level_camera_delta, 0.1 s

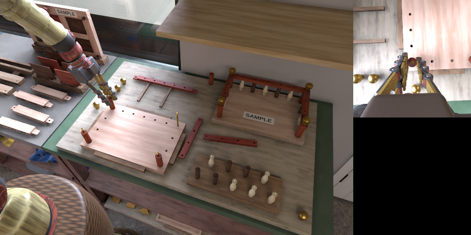R -314 723 700, 37 91 -16, -37 -1 -93, 19. Camera 1623, -4 77 63, 100 5 0

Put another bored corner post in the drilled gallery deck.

R501502500500500500519
